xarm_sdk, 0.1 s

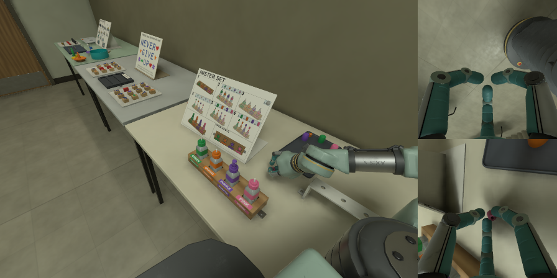R 374 -510 34, 61 -16 -78, -76 19 -63, 12, tips 0 -14 146, 15 8 150, -11 5 148. L 398 286 207, 0 0 -100, -19 -98 0, 15, tips 0 16 132, 14 -8 132, -14 -8 132. Base. Camera 97 -45 573, 66 -40 -64, -52 -86 0
right.set_servo_cartesian([374.3, -509.6, 33.5, -141.2, -0.4, -104.3])
right.set_gripper_position(75)
right.move_thumb(0.0, -13.5, 146.3)
right.move_index(14.9, 7.8, 149.6)
right.move_middle(-11.1, 5.4, 147.7)
left.set_servo_cartesian([398.1, 286.3, 206.6, -179.8, 0.1, -10.8])
left.set_gripper_position(91)
left.move_thumb(0.0, 15.5, 132.2)
left.move_index(13.8, -7.5, 132.5)
left.move_middle(-13.6, -7.5, 132.4)
base.move(0.0, 0.0, 0.0)

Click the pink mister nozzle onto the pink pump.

right.set_servo_cartesian([371.7, -512.3, 31.4, -138.6, -0.2, -101.8])
right.set_gripper_position(0)
right.move_index(11.0, 6.8, 148.4)
right.move_middle(-7.0, 5.5, 146.3)
left.set_servo_cartesian([397.7, 286.4, 206.2, -179.8, 0.1, -10.8])
left.set_gripper_position(94)
left.move_thumb(0.0, 15.3, 132.3)
left.move_index(13.7, -7.4, 132.6)
left.move_middle(-13.8, -7.7, 132.6)
